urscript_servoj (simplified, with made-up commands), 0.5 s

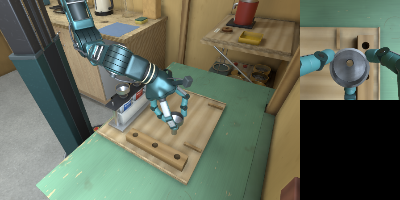R joints 56 24 82 51 -80 90, 468 -375 161, 38 -23 -90, -84 -50 -23, 50, tips 0 -34 152, 29 17 152, -28 16 152. Torso joints 776. Base. Camera 415 -757 560, -4 76 -64, 100 2 -3
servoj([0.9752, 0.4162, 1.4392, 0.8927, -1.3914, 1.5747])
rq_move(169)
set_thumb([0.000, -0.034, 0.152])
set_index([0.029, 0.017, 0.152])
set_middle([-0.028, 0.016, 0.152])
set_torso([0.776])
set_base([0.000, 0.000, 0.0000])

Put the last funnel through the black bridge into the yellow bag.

servoj([0.9134, 0.1499, 1.9347, 0.9896, -1.5755, 1.6412])
rq_move(195)
set_thumb([0.000, -0.023, 0.148])
set_index([0.013, 0.007, 0.146])
set_middle([-0.012, 0.007, 0.146])
